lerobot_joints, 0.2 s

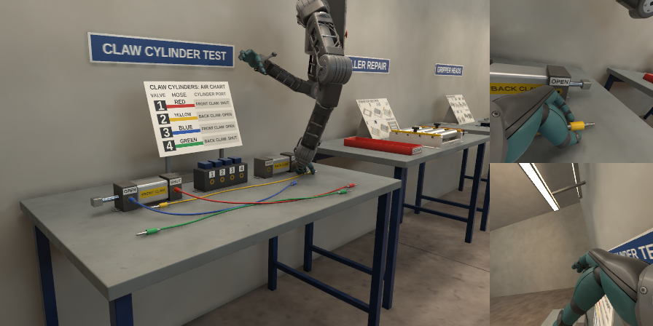R joints -1 15 -34 126 80 -49 -12, 300 117 497, -34 85 -41, 60 53 60, 96, tips 15 -12 123, 21 106 124, 4 106 125, -13 107 122. L joints -28 41 -45 78 -39 32 85, 32 146 12, -41 -59 -70, -81 58 -1, 11, tips 17 -28 123, 16 -65 124, 6 -44 73, -10 -40 65. Torso joints 641. Base. Camera -112 1824 413, 25 -94 -21, -97 -26 1
{"right_j1.pos": -0.6, "right_j2.pos": 14.7, "right_j3.pos": -34.2, "right_j4.pos": 125.8, "right_j5.pos": 80.2, "right_j6.pos": -48.7, "right_j7.pos": -12.4, "right_grip.pos": 100, "right_thumb_x.pos": 15.0, "right_thumb_y.pos": -12.1, "right_thumb_z.pos": 123.1, "right_index_x.pos": 21.1, "right_index_y.pos": 105.7, "right_index_z.pos": 124.2, "right_middle_x.pos": 4.0, "right_middle_y.pos": 106.4, "right_middle_z.pos": 125.3, "right_ring_x.pos": -12.5, "right_ring_y.pos": 106.7, "right_ring_z.pos": 121.6, "left_j1.pos": -28.3, "left_j2.pos": 40.9, "left_j3.pos": -45.5, "left_j4.pos": 78.0, "left_j5.pos": -39.1, "left_j6.pos": 32.1, "left_j7.pos": 85.3, "left_grip.pos": 11, "left_thumb_x.pos": 17.4, "left_thumb_y.pos": -28.3, "left_thumb_z.pos": 123.4, "left_index_x.pos": 16.2, "left_index_y.pos": -64.8, "left_index_z.pos": 124.4, "left_middle_x.pos": 6.4, "left_middle_y.pos": -43.6, "left_middle_z.pos": 73.1, "left_ring_x.pos": -9.9, "left_ring_y.pos": -40.4, "left_ring_z.pos": 65.5, "t1.pos": 640.6, "forward.pos": 0.0, "left.pos": 0.0, "turn_left.pos": 0.0}

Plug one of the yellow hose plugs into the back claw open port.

{"right_j1.pos": -0.6, "right_j2.pos": 14.7, "right_j3.pos": -34.2, "right_j4.pos": 125.9, "right_j5.pos": 80.1, "right_j6.pos": -48.7, "right_j7.pos": -12.3, "right_grip.pos": 100, "right_thumb_x.pos": 14.9, "right_thumb_y.pos": -12.0, "right_thumb_z.pos": 123.1, "right_index_x.pos": 21.1, "right_index_y.pos": 105.6, "right_index_z.pos": 124.3, "right_middle_x.pos": 3.9, "right_middle_y.pos": 106.3, "right_middle_z.pos": 125.3, "right_ring_x.pos": -12.6, "right_ring_y.pos": 106.7, "right_ring_z.pos": 121.6, "left_j1.pos": -28.4, "left_j2.pos": 40.9, "left_j3.pos": -45.4, "left_j4.pos": 77.9, "left_j5.pos": -39.1, "left_j6.pos": 31.9, "left_j7.pos": 85.3, "left_grip.pos": 0, "left_thumb_x.pos": 17.4, "left_thumb_y.pos": -52.2, "left_thumb_z.pos": 115.3, "left_index_x.pos": 18.8, "left_index_y.pos": -42.4, "left_index_z.pos": 116.3, "left_middle_x.pos": 6.4, "left_middle_y.pos": -43.6, "left_middle_z.pos": 70.1, "left_ring_x.pos": -9.9, "left_ring_y.pos": -40.4, "left_ring_z.pos": 63.0, "t1.pos": 640.4, "forward.pos": 0.0, "left.pos": 0.0, "turn_left.pos": 0.0}
